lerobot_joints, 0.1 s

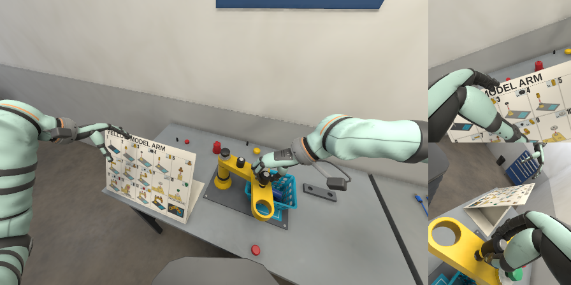R joints 88 85 -80 136 115 -47 3, 341 -139 274, 2 1 -100, 25 97 2, 22, tips 13 23 104, 20 58 105, 5 58 105. L joints 23 49 20 122 114 -121 75, 419 309 309, -3 -42 -91, -100 9 0, 81, tips 13 10 103, 18 -89 104, 3 -90 105. Torso joints 299. Base. Head 2 40. Camera 114 3 631, 72 2 -70, 3 -100 0
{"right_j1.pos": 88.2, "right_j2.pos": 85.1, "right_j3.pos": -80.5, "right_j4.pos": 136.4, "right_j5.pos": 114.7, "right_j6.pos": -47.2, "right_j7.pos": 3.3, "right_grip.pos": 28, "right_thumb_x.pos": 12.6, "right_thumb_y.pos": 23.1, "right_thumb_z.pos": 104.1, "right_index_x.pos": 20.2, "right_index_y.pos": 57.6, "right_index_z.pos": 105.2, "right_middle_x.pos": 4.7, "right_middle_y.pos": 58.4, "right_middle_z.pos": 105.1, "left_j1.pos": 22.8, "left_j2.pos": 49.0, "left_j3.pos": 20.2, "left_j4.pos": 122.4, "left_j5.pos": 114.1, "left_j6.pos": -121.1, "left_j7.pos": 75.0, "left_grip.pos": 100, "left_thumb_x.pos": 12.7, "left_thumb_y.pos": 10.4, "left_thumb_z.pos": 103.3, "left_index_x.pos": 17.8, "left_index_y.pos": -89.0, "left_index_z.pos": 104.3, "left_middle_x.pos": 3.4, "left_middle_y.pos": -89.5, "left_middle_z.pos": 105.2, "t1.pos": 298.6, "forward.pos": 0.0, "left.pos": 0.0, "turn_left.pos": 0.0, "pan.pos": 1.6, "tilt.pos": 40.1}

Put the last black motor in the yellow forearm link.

{"right_j1.pos": 88.1, "right_j2.pos": 85.2, "right_j3.pos": -80.4, "right_j4.pos": 136.4, "right_j5.pos": 114.8, "right_j6.pos": -47.2, "right_j7.pos": 3.2, "right_grip.pos": 9, "right_thumb_x.pos": 14.7, "right_thumb_y.pos": 43.1, "right_thumb_z.pos": 97.1, "right_index_x.pos": 18.7, "right_index_y.pos": 46.9, "right_index_z.pos": 102.3, "right_middle_x.pos": 4.7, "right_middle_y.pos": 47.4, "right_middle_z.pos": 101.1, "left_j1.pos": 22.8, "left_j2.pos": 49.0, "left_j3.pos": 20.2, "left_j4.pos": 122.4, "left_j5.pos": 114.1, "left_j6.pos": -121.1, "left_j7.pos": 75.0, "left_grip.pos": 100, "left_thumb_x.pos": 12.7, "left_thumb_y.pos": 10.3, "left_thumb_z.pos": 103.3, "left_index_x.pos": 17.8, "left_index_y.pos": -89.0, "left_index_z.pos": 104.3, "left_middle_x.pos": 3.4, "left_middle_y.pos": -89.5, "left_middle_z.pos": 105.2, "t1.pos": 298.6, "forward.pos": 0.0, "left.pos": 0.0, "turn_left.pos": 0.0, "pan.pos": 1.6, "tilt.pos": 40.1}
